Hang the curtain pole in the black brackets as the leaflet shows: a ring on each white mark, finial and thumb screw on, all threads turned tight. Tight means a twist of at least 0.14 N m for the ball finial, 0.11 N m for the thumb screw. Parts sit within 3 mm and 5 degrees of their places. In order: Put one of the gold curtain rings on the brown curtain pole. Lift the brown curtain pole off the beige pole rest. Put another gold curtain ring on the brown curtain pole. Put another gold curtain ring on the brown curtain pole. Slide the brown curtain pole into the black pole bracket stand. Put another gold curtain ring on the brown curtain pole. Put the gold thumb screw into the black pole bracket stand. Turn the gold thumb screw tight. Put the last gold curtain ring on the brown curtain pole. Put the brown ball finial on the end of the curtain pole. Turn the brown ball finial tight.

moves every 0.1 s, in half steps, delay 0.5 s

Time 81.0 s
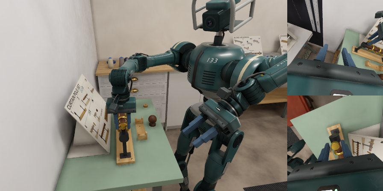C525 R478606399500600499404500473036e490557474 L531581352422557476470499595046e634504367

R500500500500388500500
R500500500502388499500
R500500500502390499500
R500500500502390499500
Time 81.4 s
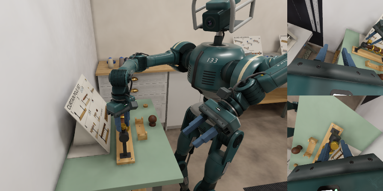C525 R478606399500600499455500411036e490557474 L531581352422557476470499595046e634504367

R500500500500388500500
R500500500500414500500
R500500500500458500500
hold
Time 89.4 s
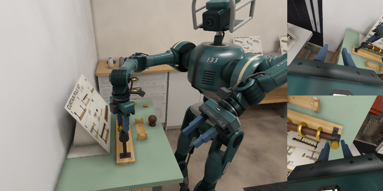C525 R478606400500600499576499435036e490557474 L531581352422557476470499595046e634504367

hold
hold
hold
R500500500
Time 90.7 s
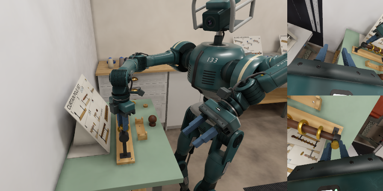C525 R478606400500600500551500414025e490557474 L531581352422557476470499595046e634504367

R501500497498610501500
R499500498498612501500
R499500498498612501500
R499500498498612501500
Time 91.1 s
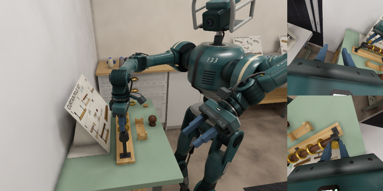C525 R478606400500600500470500404025e490557474 L531581352422557476470499595046e634504367

R499500498499612503500
R499500498499612503500
R499500498499610503500e499512498
R499500498499610503500
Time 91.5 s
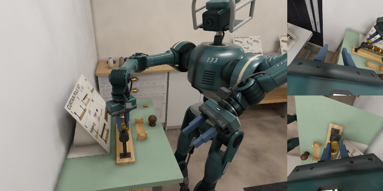C525 R478606400501600500410501457025e490557474 L531581352422557476470499595046e634504367

R499500498499610503500
R499500498499612503500
R499500498498612501500
R499500498498612501500
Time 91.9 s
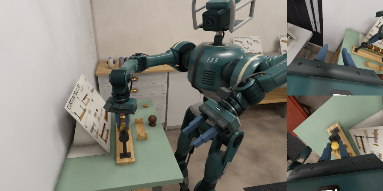C525 R478606400501600500407501538025e490559474 L531581352422557476470499595046e634504367

R499502498501610502500
R499502498500610500500
R499502498498610501500
R499502498498612501500
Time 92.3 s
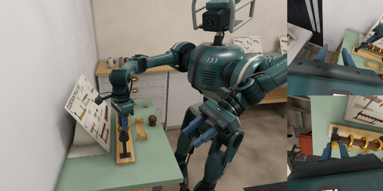C525 R478606400501600499465501594025e490560474 L531581352422557476470499595046e634504367

R499502498498612501500
R499502498498612501500
R500502500501586502500
R500502500500542500500
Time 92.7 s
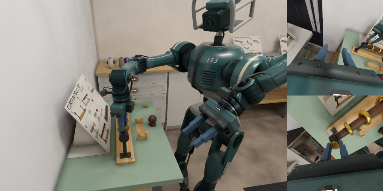C525 R478606400501600500536500593025e490560474 L531581352422557476470499595046e634504367

hold
hold
R500500500500500500511
hold
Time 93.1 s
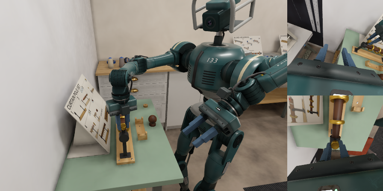C525 R478606400501600499592500539025e490561474 L531581352422557476470499595046e634504367

hold
hold
R500500500500492500500
R500500500500454500500
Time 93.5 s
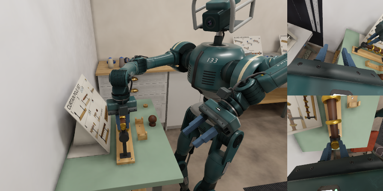C525 R478606400501600500596499529025e490561474 L531581352422557476470499595046e634504367

R500500500500412500500
R500500500500392500500
R500500500500390500500
R499500498500390500500
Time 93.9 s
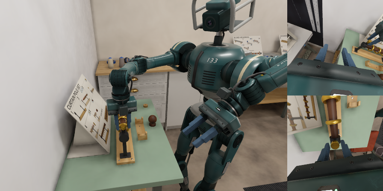C525 R478606400501600500595499531036e490561474 L531581352422557476470499595046e634504367

R499500498500390500500
R500500500502388499500
R500500500502388499500
R500500500500390500500
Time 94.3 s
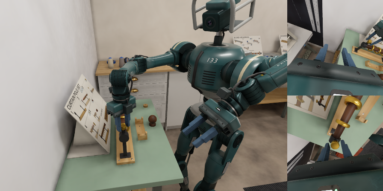C525 R478606400500600499551500586036e490560474 L531581352422557476470499595046e634504367

R500500500500390500500
R498500501500390500500
R500500500500388500500
R500500500502388499500
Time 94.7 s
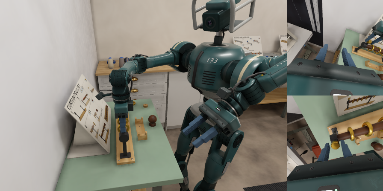C525 R478606400501600500471500596036e490559474 L531581352422557476470499595046e634504367

R500500500502388499500
R500500500499390498500
R500500500499390498500
R500500500500390500500
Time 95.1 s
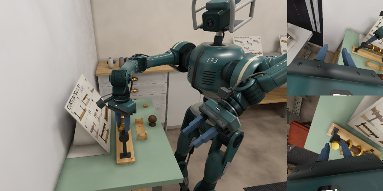C525 R478606400500600499410500544036e490558474 L531581352422557476470499595046e634504367

R500500500502390499500
R500500500502388499500
R500500500500388500500
R500500500500388500500
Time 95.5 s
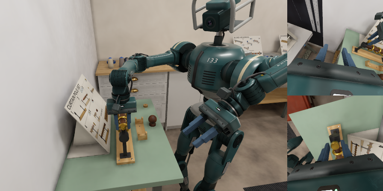C525 R478606400501600499407500463036e490558474 L531581352422557476470499595046e634504367

R500500500500390500500
R500500500502390499500
R500500500502390499500
R500500500500388500500
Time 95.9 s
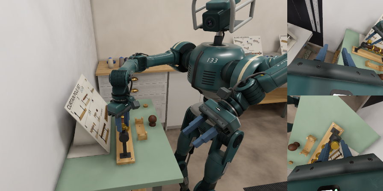C525 R478607400501600500455500411036e490557474 L531581352422557476470499595046e634504367

R500500500500396500500
R500500500500434500500
hold
hold
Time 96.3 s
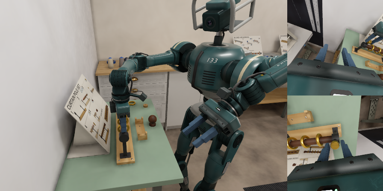C525 R478607400500600500535500406036e490557474 L531581352422557476470499595046e634504367

hold
R500500500502500499484
hold
R500498500500500500500
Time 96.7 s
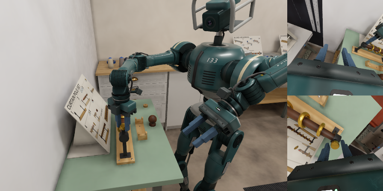C525 R478607400500600499582499442036e490557474 L531581352422557476470499595046e634504367

hold
hold
hold
R500500500500524500494
R500500500498568501500
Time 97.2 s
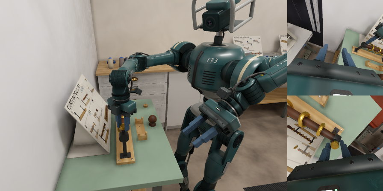C525 R478607400500600500582500442025e490557474 L531581352422557476470499595046e634504367

R500500500498600501500
R500500500500610500500
R502500499500612500500
R502500499498612501500e498510501
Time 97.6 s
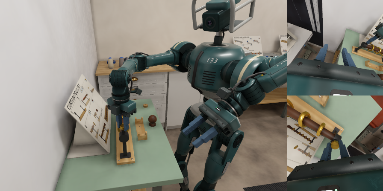C525 R478607400500600500578500437024e490557474 L531581352422557476470499595046e634504367

R502500499498612501500
R502500499498610501500
R501500497498610501500
R501500497498612501500
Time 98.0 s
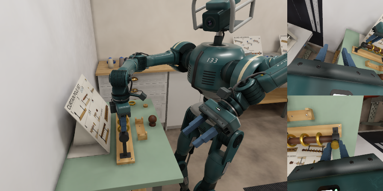C525 R478607400500600500511500401024e490557474 L531581352422557476470499595046e634504367

R501500497498610501500
R501500497498610501500
R501500497499612503500
R501500497499612503500
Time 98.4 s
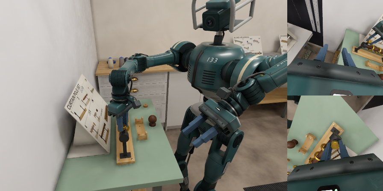C525 R478607400501600500442500418024e490558474 L531581352422557476470500595046e634504367

R499500498498610501500
R499500498498610501500
R499500498499610503500
R499500498500612500500
